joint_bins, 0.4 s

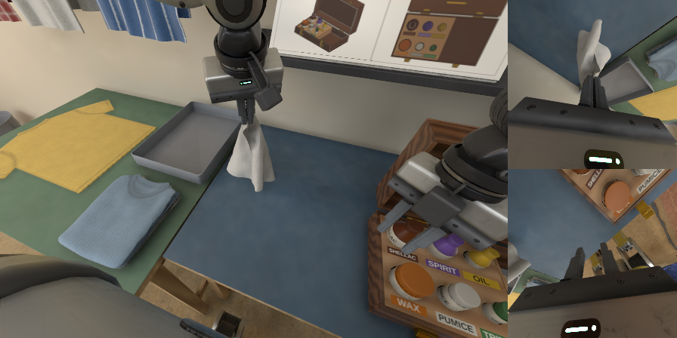R joints 79 48 -72 127 -81 98 116, 312 -140 200, -14 10 -99, -60 -80 0, 30. L joints 135 36 -122 118 101 -73 103, 425 156 277, 31 10 -95, -49 87 -7, 2. Torso joints 424. Base. Head 20 48. Camera 114 27 496, 63 23 -74, 34 -94 0

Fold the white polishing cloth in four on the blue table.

128 128 128 128 128 128 128 69 130 130 129 148 132 130 139 0 128 128 128 128 128 128
